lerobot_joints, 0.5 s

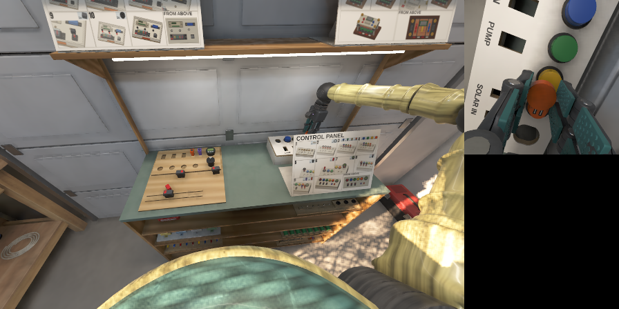R joints 122 59 42 81 -70 -73 -78, 790 -592 986, 0 2 -100, 100 0 0, 33. Torso joints 667. Base. Head -10 44. Camera 131 -15 1519, 71 -12 -69, -17 -98 0
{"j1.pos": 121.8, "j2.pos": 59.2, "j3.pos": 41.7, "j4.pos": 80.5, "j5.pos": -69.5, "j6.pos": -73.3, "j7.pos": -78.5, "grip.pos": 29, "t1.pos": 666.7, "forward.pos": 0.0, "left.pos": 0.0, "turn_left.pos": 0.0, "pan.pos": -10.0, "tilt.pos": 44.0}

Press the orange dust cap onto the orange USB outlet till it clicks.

{"j1.pos": 119.8, "j2.pos": 59.0, "j3.pos": 40.4, "j4.pos": 75.3, "j5.pos": -68.5, "j6.pos": -71.8, "j7.pos": -79.6, "grip.pos": 21, "t1.pos": 666.8, "forward.pos": -0.1, "left.pos": 0.0, "turn_left.pos": 0.0, "pan.pos": -9.9, "tilt.pos": 44.0}
